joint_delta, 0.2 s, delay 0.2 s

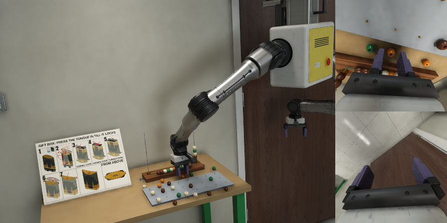R joints -41 4 -5 130 0 -89 58, 140 -220 850, 0 0 -100, 78 62 0, 94. L joints 35 59 -76 78 68 -51 4, 408 465 796, 0 0 -100, 33 94 0, 34. Torso joints 503. Base. Camera -705 1537 1503, 72 -65 -24, -69 -72 -9

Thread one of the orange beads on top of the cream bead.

L489475499461494519490481 B500500500
